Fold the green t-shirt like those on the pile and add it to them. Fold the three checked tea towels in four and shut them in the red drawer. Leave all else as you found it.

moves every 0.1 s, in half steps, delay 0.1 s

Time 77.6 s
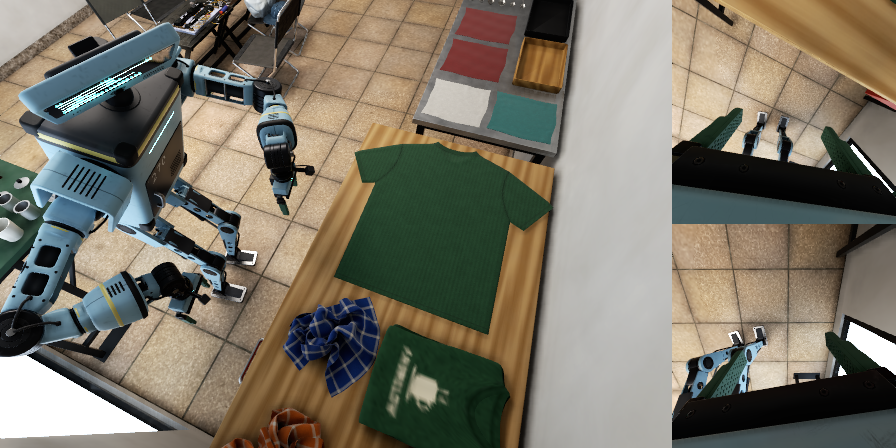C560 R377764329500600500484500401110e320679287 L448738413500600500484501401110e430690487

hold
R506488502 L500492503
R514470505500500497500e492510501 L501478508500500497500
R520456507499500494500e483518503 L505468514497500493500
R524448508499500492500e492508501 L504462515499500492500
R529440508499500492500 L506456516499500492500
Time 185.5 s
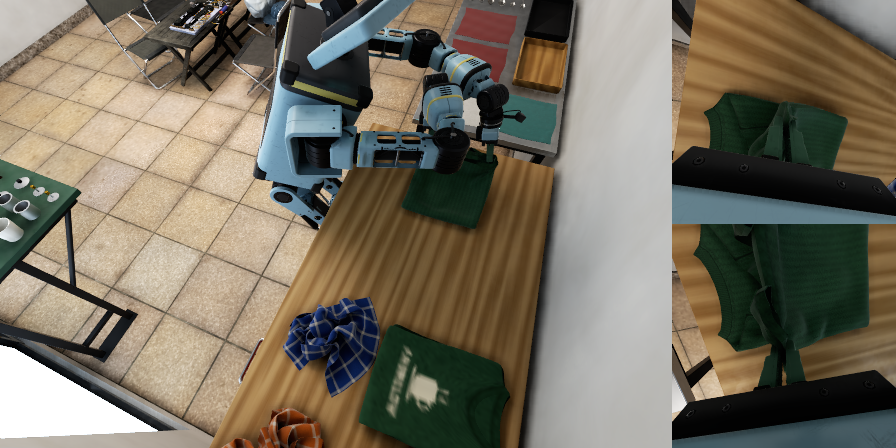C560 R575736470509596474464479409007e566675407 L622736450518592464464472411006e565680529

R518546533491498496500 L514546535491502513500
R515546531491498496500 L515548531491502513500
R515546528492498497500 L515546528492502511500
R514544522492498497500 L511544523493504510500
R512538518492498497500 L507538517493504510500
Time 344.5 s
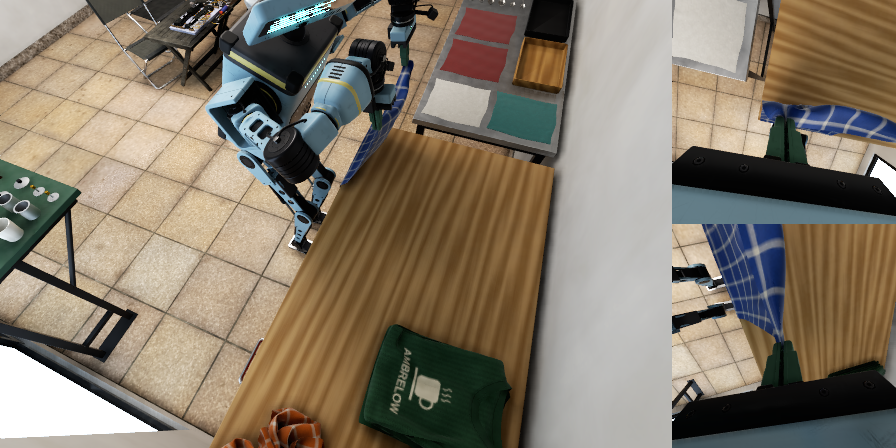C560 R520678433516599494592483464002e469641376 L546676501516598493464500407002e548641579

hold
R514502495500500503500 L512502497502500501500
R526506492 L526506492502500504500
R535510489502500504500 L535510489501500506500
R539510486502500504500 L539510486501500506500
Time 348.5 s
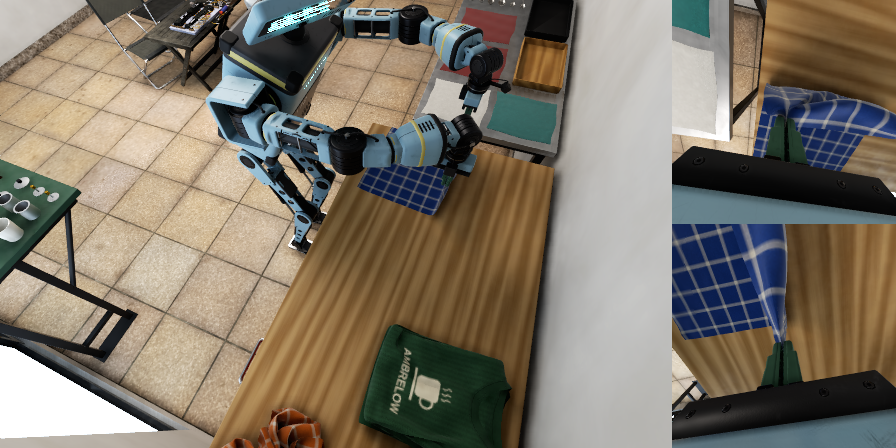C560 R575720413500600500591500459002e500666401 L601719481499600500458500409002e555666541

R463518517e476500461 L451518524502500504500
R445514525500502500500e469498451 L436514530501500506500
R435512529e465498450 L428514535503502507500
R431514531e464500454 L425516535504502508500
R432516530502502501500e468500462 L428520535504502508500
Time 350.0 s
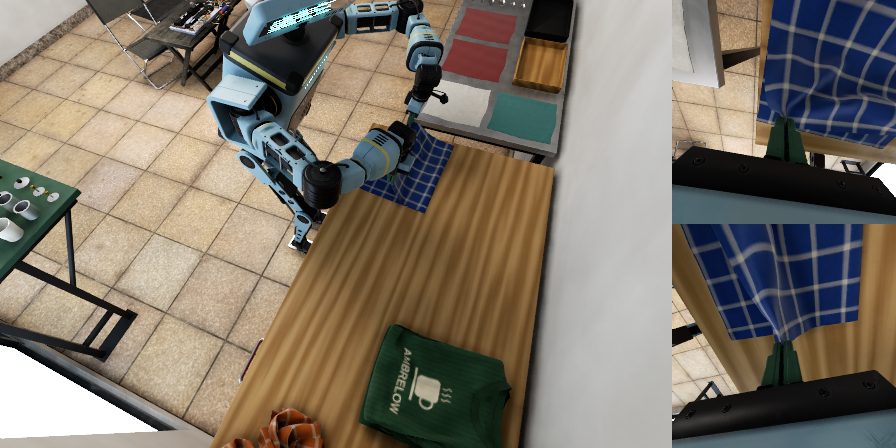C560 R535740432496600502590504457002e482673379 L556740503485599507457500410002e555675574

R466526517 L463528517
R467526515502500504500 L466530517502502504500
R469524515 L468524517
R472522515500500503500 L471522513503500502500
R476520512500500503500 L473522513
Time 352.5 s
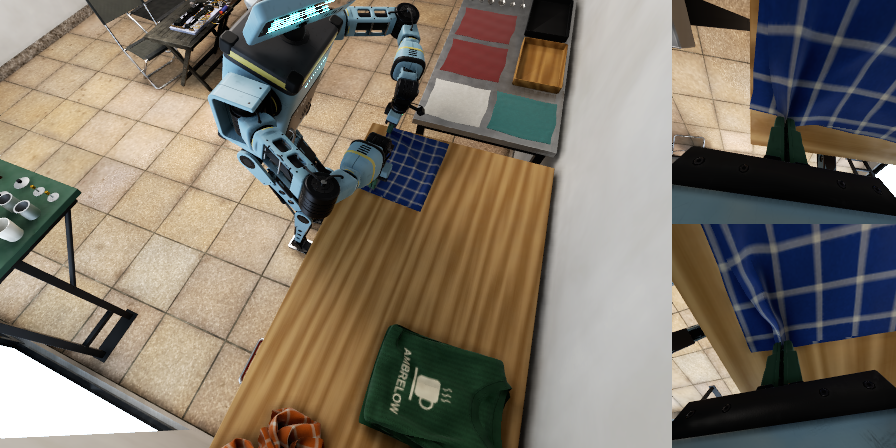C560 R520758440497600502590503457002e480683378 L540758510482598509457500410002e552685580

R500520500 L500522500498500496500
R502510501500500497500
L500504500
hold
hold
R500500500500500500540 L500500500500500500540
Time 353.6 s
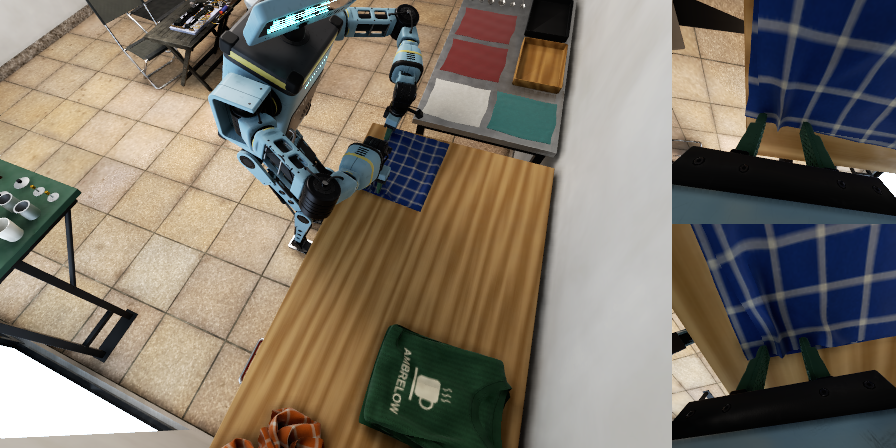C560 R520762440500600500590500457050e480684378 L540762510484598507457500410050e552686580

hold
hold
R498478499500504500500 L500486500
R500452497500508500500 L502472501500500497503
R500438497500512500500 L502462501
R498438496499514502500 L501458498500500497500
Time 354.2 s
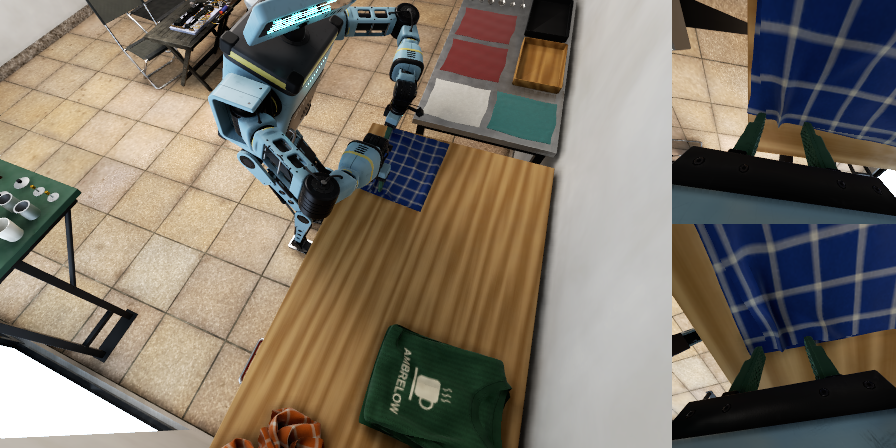C560 R520756439500600500589500454055e479682377 L540759510485599507457500410053e552684581

R497440493499516502500 L501456498
R496444492499522502500 L501454498498500499500
R495446489499528502500e491468491 L502450497
R497446488498530503500e491466491 L501450496498500499503
R496448485498530503500e490470493 L499450492500498497500
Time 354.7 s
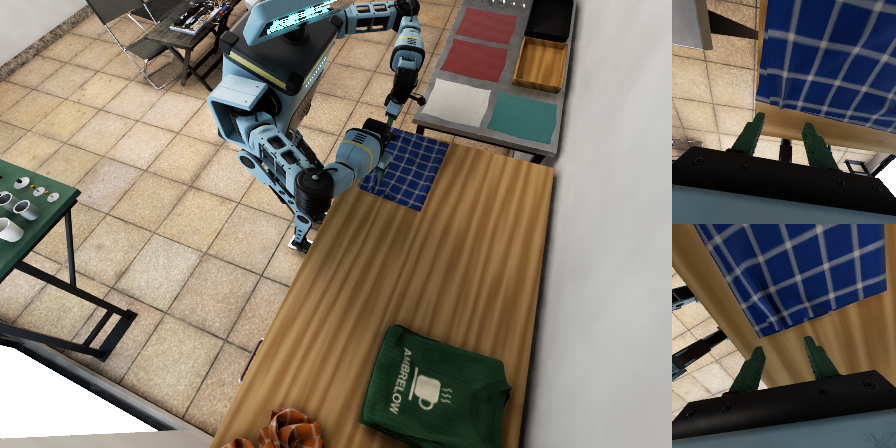C560 R519740437500600500578500438055e477674375 L540746510487599506457500410053e553679582

R496448482498532503503 L499452484
R494448478498534503500 L498450476502498501500
R493452475499534504500 L498450472500496503500
R492454474500532503500 L496452468e508472469
R491458471498532503500 L497454463500498500503
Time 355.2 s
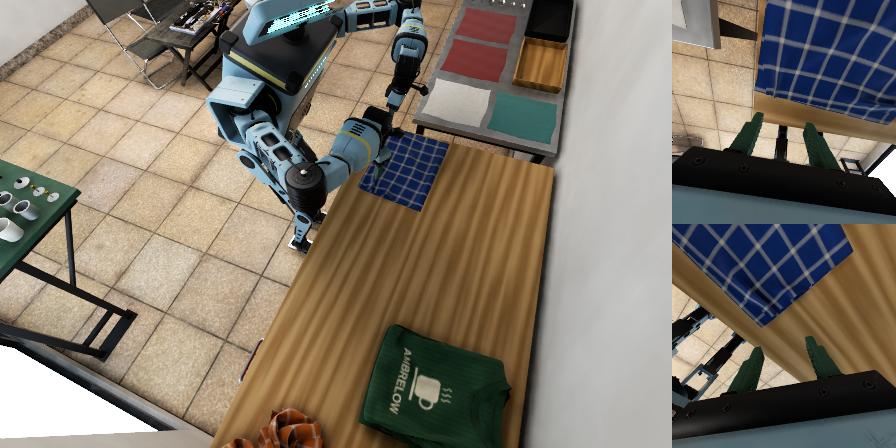C560 R518725432496600499556501417058e473666372 L540732505487599506459500409056e554672578

R491464469498532503500 L496458458500496500500
R492468467499532502500 L496460455
R491476469498530503500 L497462453500498500500
R492482470498528503500e479482492 L495466452500498500500
R492486470499524502500e475486490 L496470455
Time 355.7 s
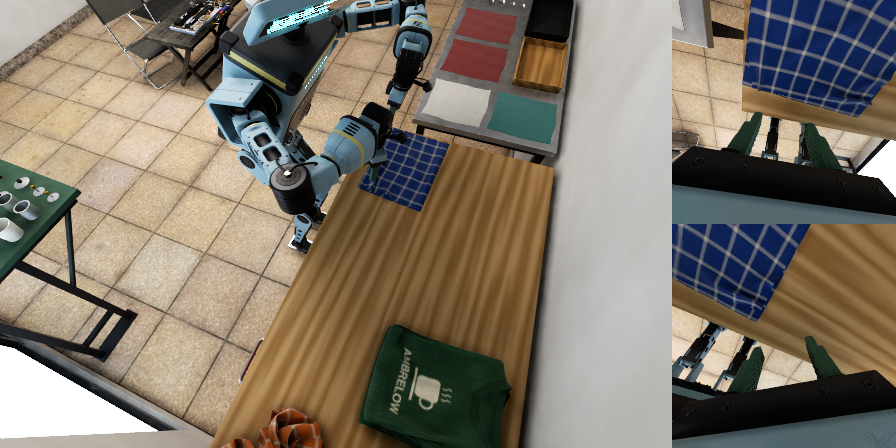C560 R515716424493600499528501404058e466662368 L539721493487599505462500408059e556666567

R491490471499522502503 L496474458500498500500
R490496473498520503500 L495480462
R495496476499516502500 L497480466
R497500488500510500500 L498490482
hold
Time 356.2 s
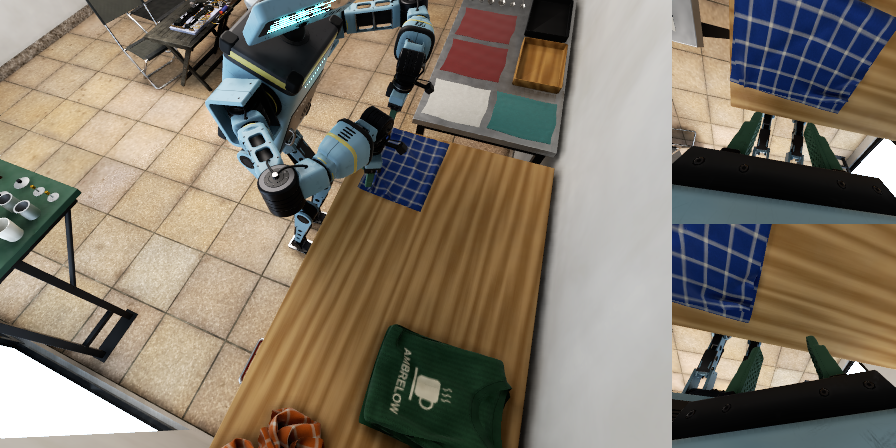C560 R513713416491600500508500400061e460660365 L538714482487599505463500407059e556662555

hold
hold
hold
hold
hold
B500497499
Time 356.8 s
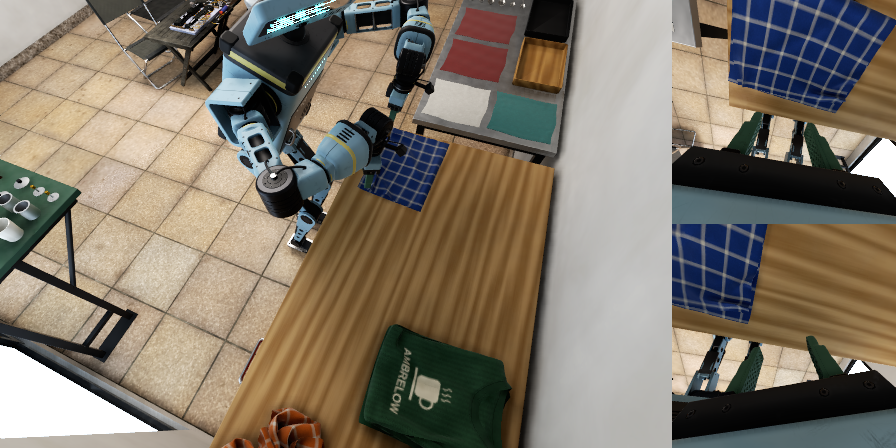C560 R513713416492600500506500400061e460660365 L538713481487599505463500407059e556662555

B501494498
B502492497
B503489496
B504486495
B504484494
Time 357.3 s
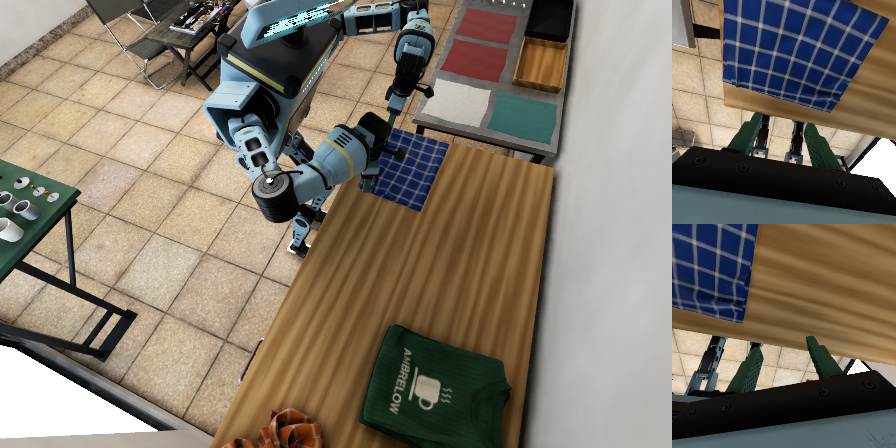C560 R511713411492600500505500400061e458660361 L537713476487599505462500408059e556662550

B504481493
B505479493
B506477492
B506474491
B507472490
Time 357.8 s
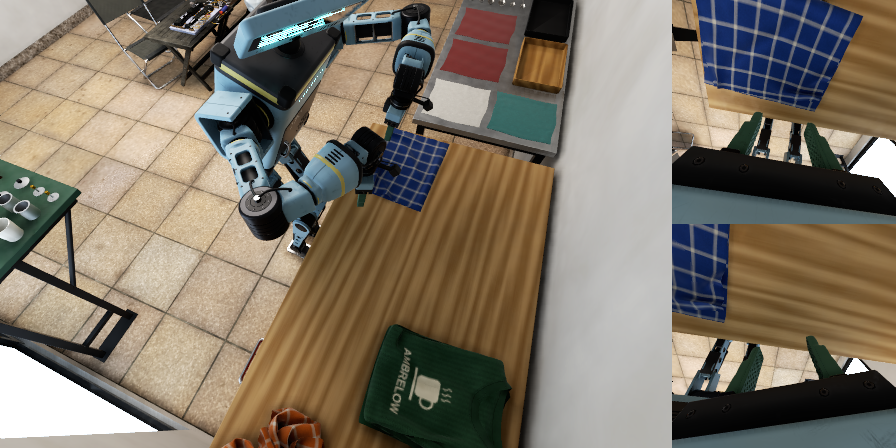C560 R507713397492600500502500400061e452660350 L534713461487599506459500409059e555662536

B507470489
B508469489
B508467489
B508466488
B508464487
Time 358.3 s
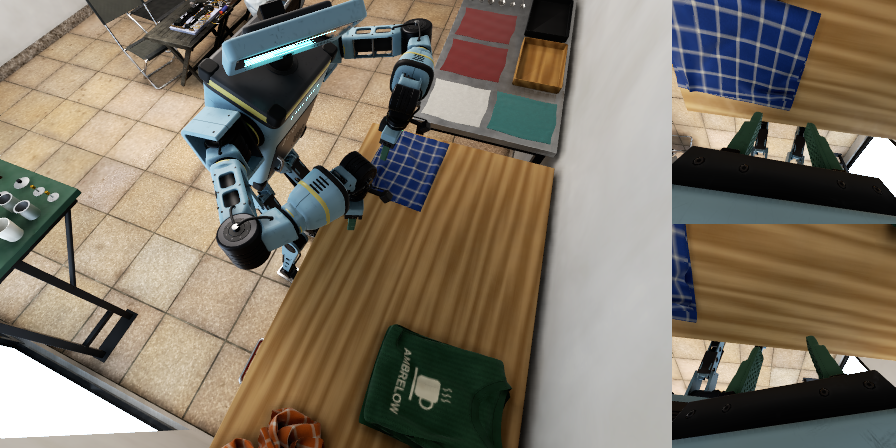C560 R499713376492600500498500400061e443660332 L530713440487599506455500411059e554662514

B509463487
B509462486
B509462486
B509462486
R500500500 B509461486
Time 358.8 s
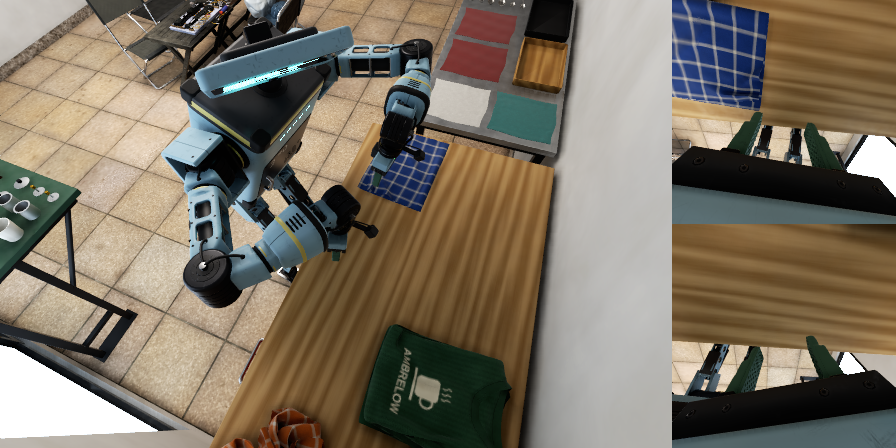C560 R489713352492600501493500400061e431660311 L523713413488599507451500413059e551662487

B509461486
B510461486
B510461486
B509462487
B509462487
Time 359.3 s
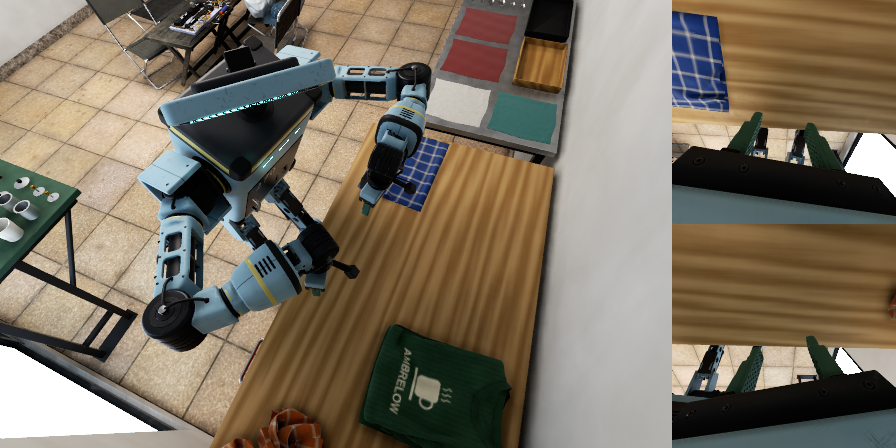C560 R477713327492600501487500401061e417660290 L515713387488599508446500416059e546662458

B508463487
B508465487
B508467488
B508468489
B508469489
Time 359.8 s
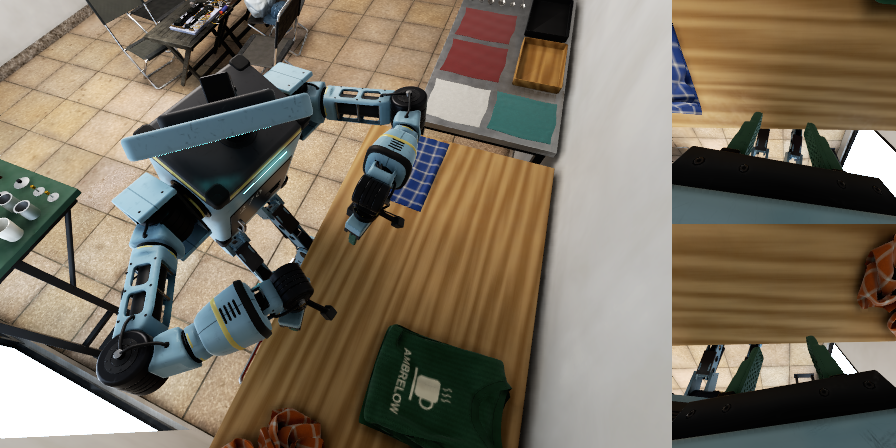C560 R465713305492600502482500402061e403660271 L505713363489599508442500419059e541662433

B507471489
B506473490
B506475492
B506478493
B505480493
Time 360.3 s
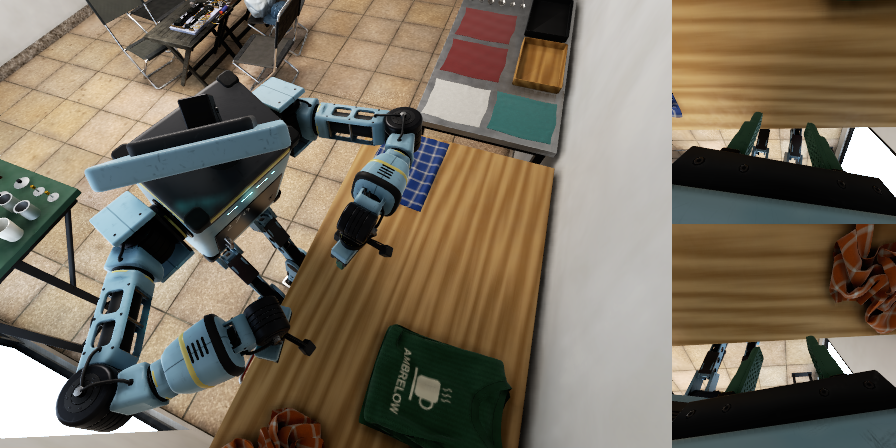C560 R455713289492600502479500402061e392660256 L497713345489599509439500421059e535662413

B504483493
B503485494
B503487496
B503490497
B502493497
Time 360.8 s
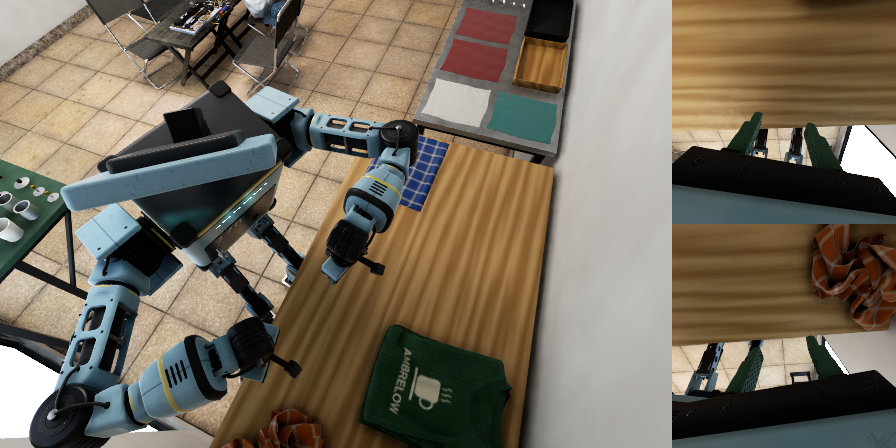C560 R450713280492600502477500403061e384660248 L493713335489599509437500422059e532662401

hold
B500499500
hold
hold
hold
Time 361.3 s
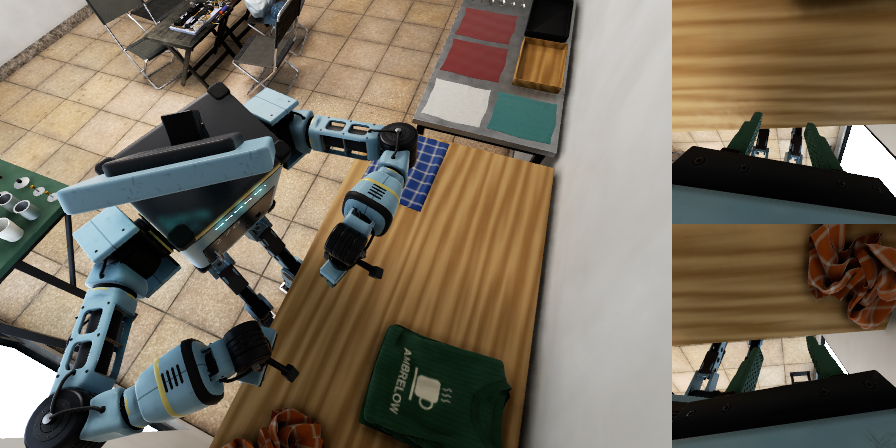C560 R449713279492600502476500403061e383660246 L492713334489599509437500422059e531662399

R505506479500502503503
R510512458503504507506
R513518441503504510500
R516522430503506510505
R519524425503508510500
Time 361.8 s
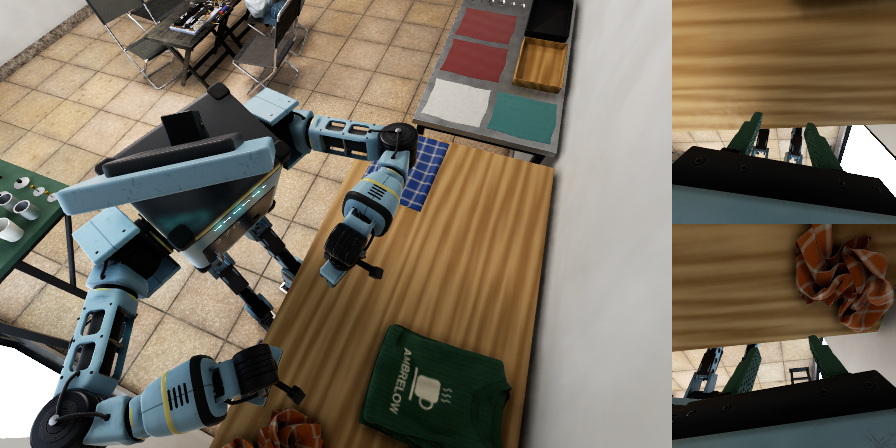C560 R451716268487599504474501404072e384662246 L492713334489599509437500422059e531662399

R519524422502506511505
R520524421502506511500
R520524421502508511505e537506507
R519522422502506511500e540504509
R517520428501506508503e545508510
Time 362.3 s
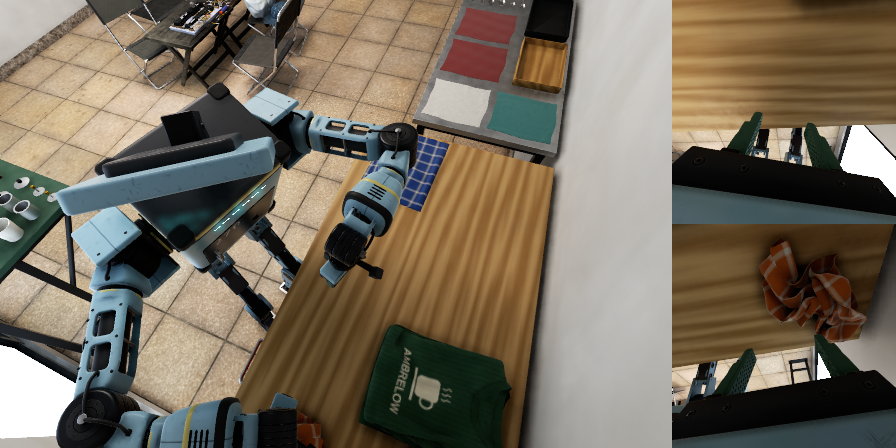C560 R456723247477597509467501406082e391666247 L492713334489599509437500422059e531662399

R514520439501506508500
R513514451500504507500
R508508471
R503502492
hold
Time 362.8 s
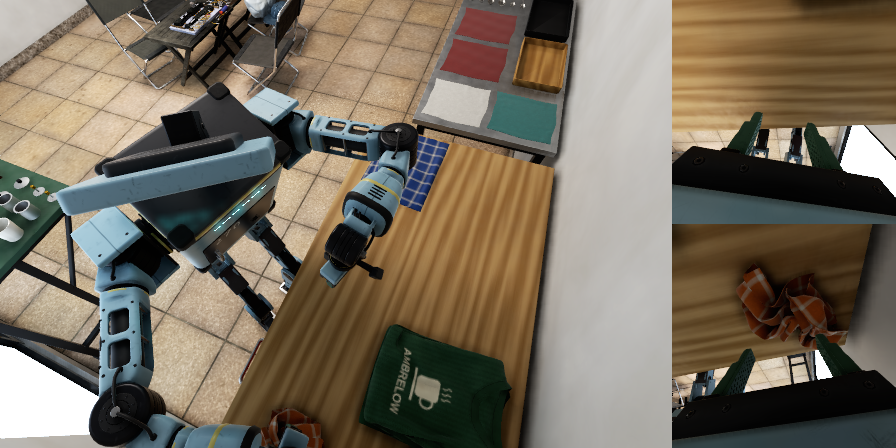C560 R459727234471595512463500407085e402668250 L492713334489599509437500422059e531662399

hold
R517516500500500497495
R536532499498500496488
R548542498496500495500
R554546497497500493494
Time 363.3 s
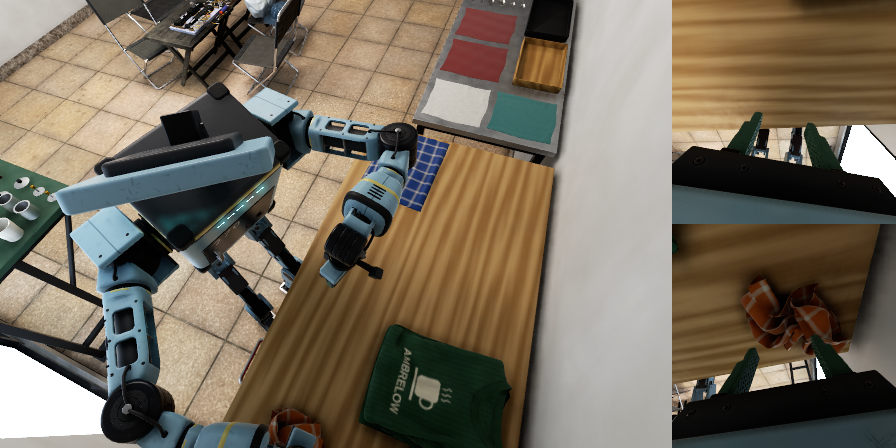C560 R464731234473596510463500407073e405670251 L492713334489599509437500422059e531662399

R556550498497500490500
R553550499496500492495
R548544498497500493500
R540536499497500493500
R523520499
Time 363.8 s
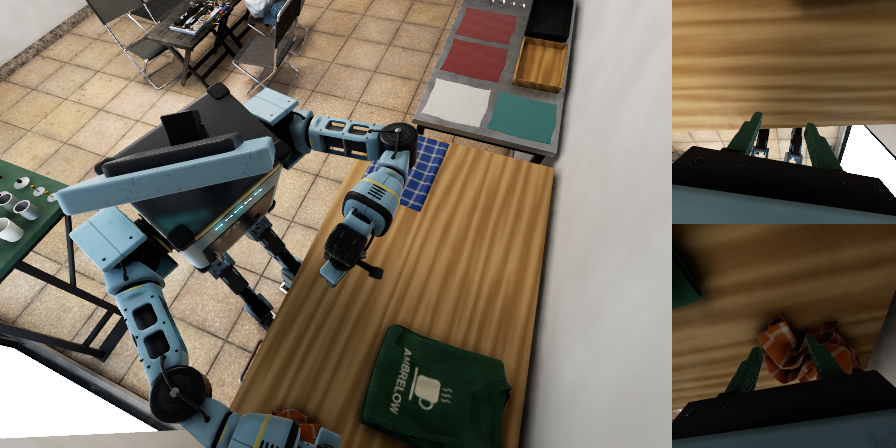C560 R478744233479597509463500407062e419678259 L492713334489599509437500422059e531662399

hold
hold
hold
R497510500498498496495
R496520502497494490489
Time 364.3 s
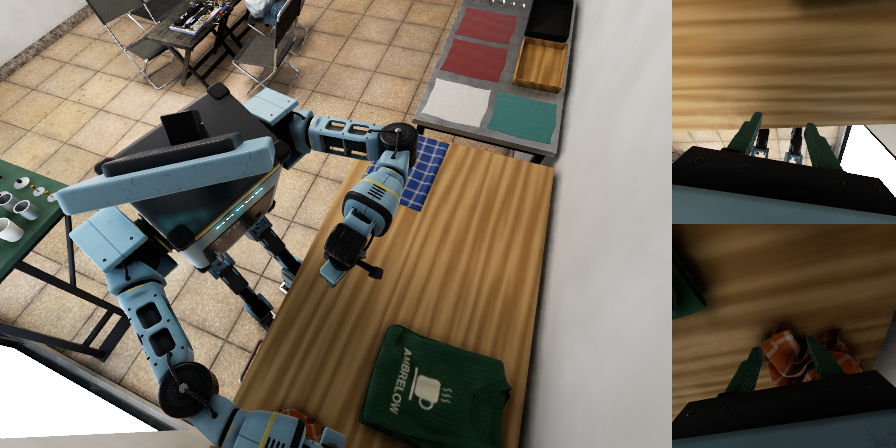C560 R480746233481598507463500407062e422679261 L492713334489599509437500422059e531662399

R494530505495494486500e460500474
R495536506494494484500
R496540505496494485500
R498544503496498485500
R500542500495500486500
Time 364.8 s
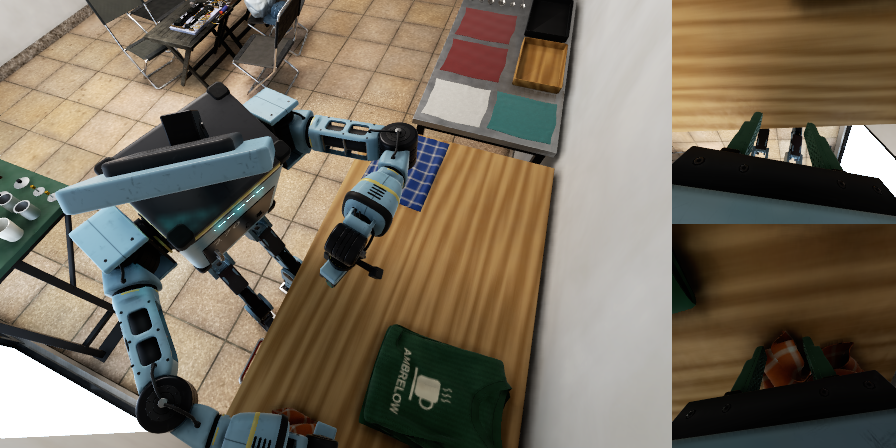C560 R479756234494600502468500405051e412681255 L492713334489599509437500422059e531662399

R498538499497500490500
R500522500499500494500
R500508500
hold
hold
R500500500500500500491
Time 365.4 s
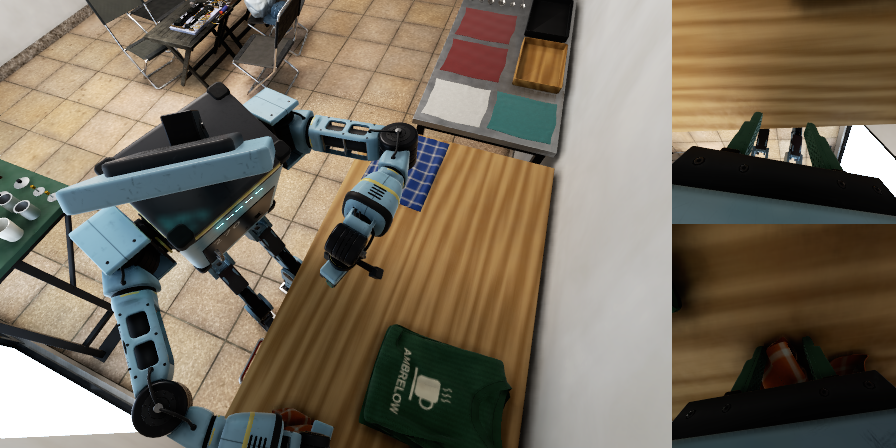C560 R479762234500600500468500405051e408685253 L492713334489599509437500422059e531662399

hold
hold
hold
R500500500500500500491
hold
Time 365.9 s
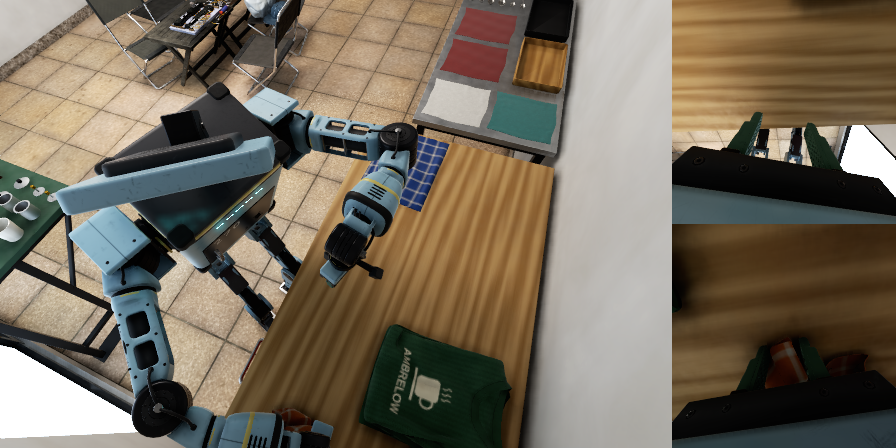C560 R479762234500600500468500405035e408685253 L492713334489599509437500422059e531662399

R500500500500500500490
R500500500500500500490
hold
hold
R500500500500500500492
hold
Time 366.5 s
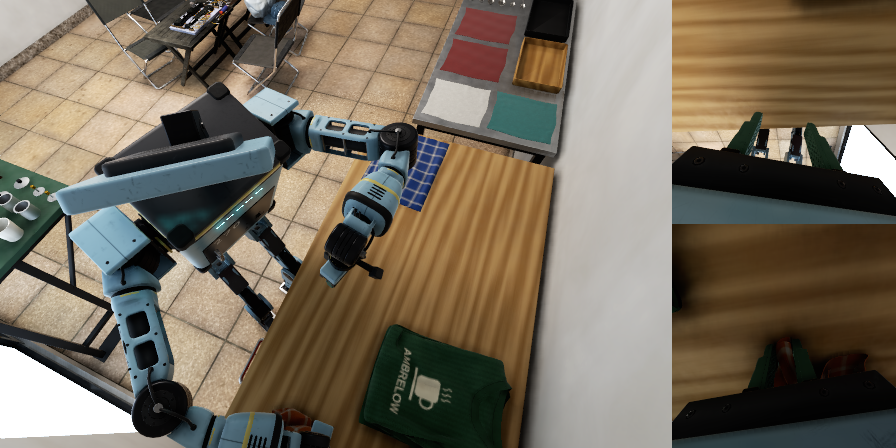C560 R479762234500600500468500405023e408685253 L492713334489599509437500422059e531662399

hold
hold
R500502500500500500492
hold
R497506500500500500495
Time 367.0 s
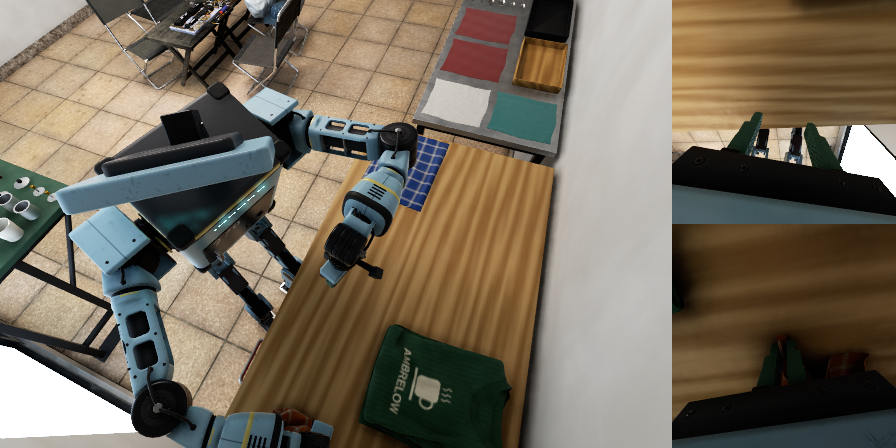C560 R479762234500600500468500405009e408685253 L492713334489599509437500422059e531662399

R497506500500500500495
hold
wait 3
R498486503500500500500 L509498509495504496500
R495466506498502499500 L516498519492510494500
R497448510500504497500 L518496526489512492500
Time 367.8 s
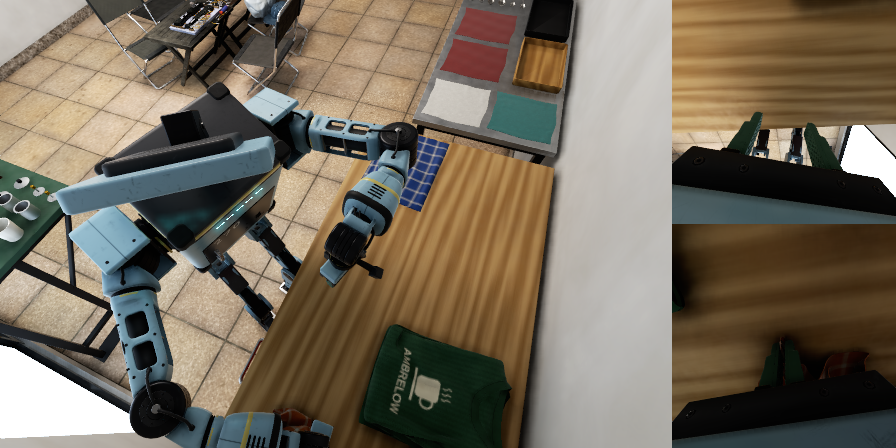C560 R479761234500600500468500405005e407684253 L493713335490599508436500423059e531662400

R496442512500504497500e479466488 L519496528487512491500
R498436513498504496500e479462488 L521496530487514491500
R497432515498504496500e478464489 L524498532485516489500
R498428516499504494500e477464491 L524496532485518487500
R498422516499504494500 L524496532485518487500
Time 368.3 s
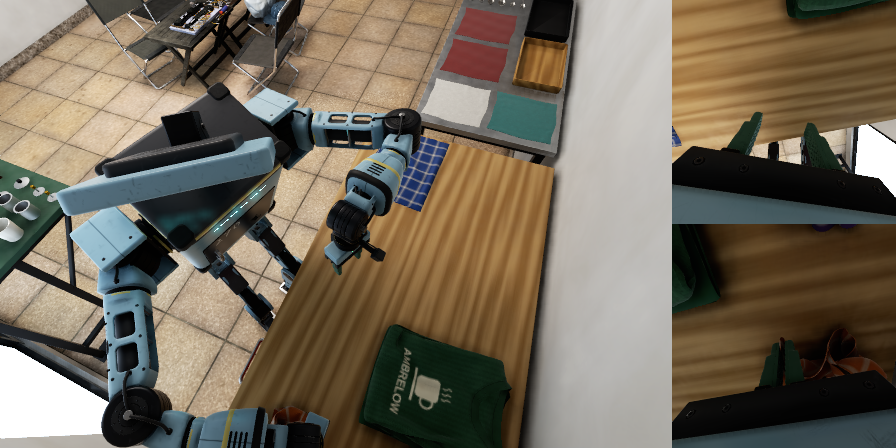C560 R478744238504600498464499407005e401675249 L499712342499600496426497432059e535662413

R500420517497506493500 L525496530482518487500
R503418517496506492500 L523496529482520487500
R504414518495506489500 L523496526482520487500
R503410520495506489500e481458499 L521496522481520486500
R502408521495506489500e484454501 L518496516481522486500
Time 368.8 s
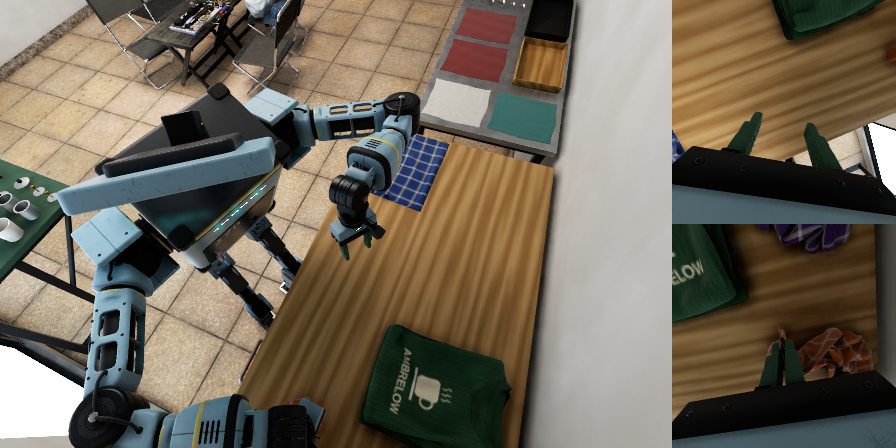C560 R478721242512599494459499409005e395666248 L505711351509597478415496448059e536663431

R504406522494508488500 L516496509479522485500
R504404522494508488500 L510498503478522486500
R505402524495506489500 L507498497476520492500
R505404524495506489500e497458508 L505496494475520497500
R504402525494508488500e495452511 L506496492474522498500
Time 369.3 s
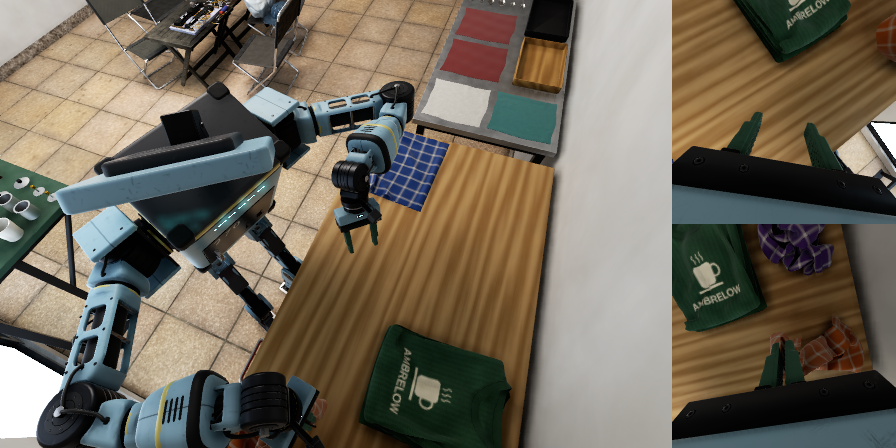C560 R479695249522597488453500412005e391655248 L509710352514589456406498467059e534667446

R504404525492508487500 L503496492471522499500
R504406525492506487500 L500496493471520499500
R502402524491506486500 L501496491473520500500
R502406524489506485500e496454516 L501496491473522500500
R503408527488506482500 L500496493474522498500
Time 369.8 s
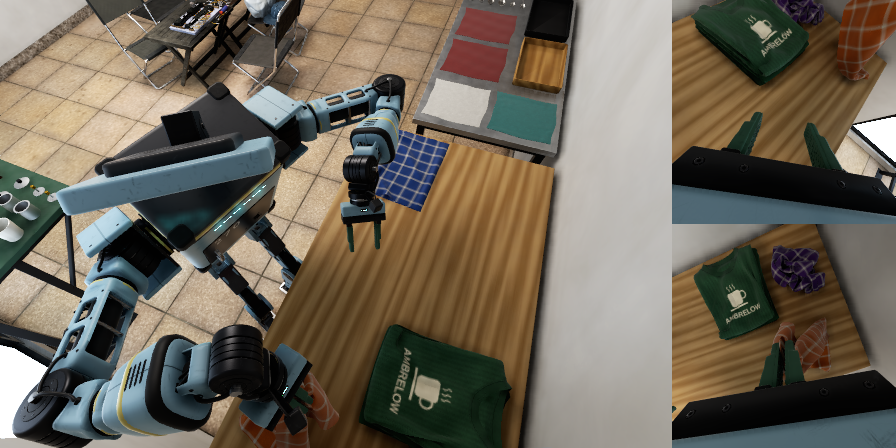C560 R480668256533592479447500415005e391643252 L509709350503574433401493488059e529672461

R501408526488506482500 L500494493476520500500
R500412524487506483500 L499494492476518500500
R501414526489506485500 L499496492476518500500
R501418526489506485500e501460523 L499496492476518500500
R500422524489506485500e498460523 L499496492477518501500
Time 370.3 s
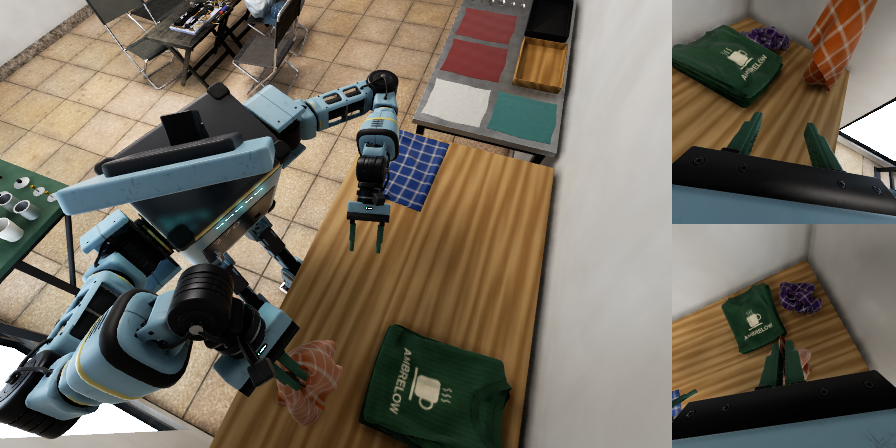C560 R480643263546582467443499418005e390632257 L509708348489556418401494509059e524675470

R498426523491506486500e501464523 L497496490480516500500
R499430522492504487500e501468523 L497494490481514499500
R500438520491504489500 L496496492481514499500
R499440519491504489500 L497496490481514499500
R499446519493504490500 L496496492486512499500
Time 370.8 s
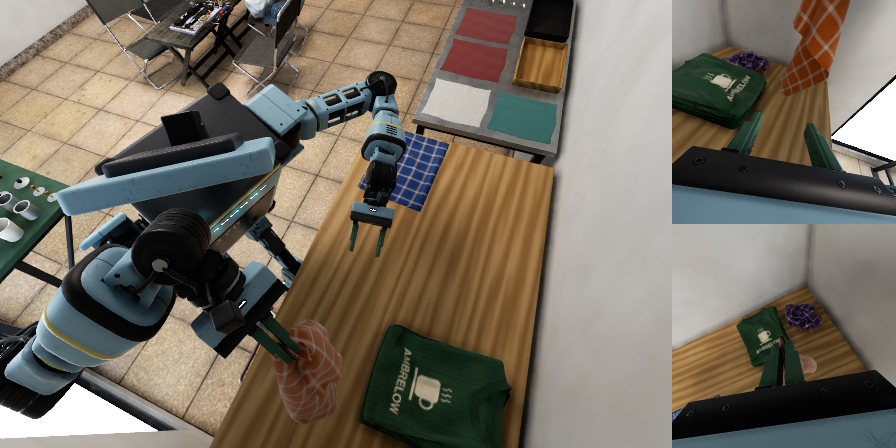C560 R480623269554572458439500421005e391622263 L508706346476539411403497525059e523678471

R498456516494504491500 L497496493488510499500
R499476509496502495500 L498498496491506499500
R500492503
hold
hold
